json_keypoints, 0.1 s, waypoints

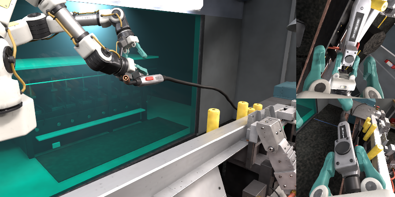R 537 -150 1264, 92 10 -37, 28 -84 46, 33. L 577 -87 1306, 5 -51 -86, 25 -83 51, 72. Camera -19 -793 1397, 66 70 -26, 73 -68 0
{"right": {"points": [426.5, -162.2, 1308.0, 530.1, -127.5, 1251.6, 544.8, -172.3, 1276.3]}, "left": {"points": [571.6, -25.6, 1409.1, 588.4, -125.2, 1329.7, 565.8, -49.3, 1283.0]}}

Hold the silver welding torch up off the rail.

{"right": {"points": [423.6, -162.4, 1308.0, 529.5, -129.7, 1256.9, 541.6, -166.3, 1277.2]}, "left": {"points": [549.0, 19.6, 1396.5, 569.4, -82.3, 1320.8, 548.8, -7.7, 1270.9]}}
